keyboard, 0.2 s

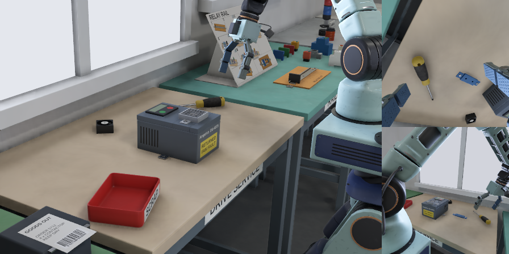R 145 468 1671, -26 94 -23, 34 -13 -93, 138. Base. Camera 593, 1 36 93, 100 -3 0

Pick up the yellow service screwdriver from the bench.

> a18 r5 w31 i4 e3 l3
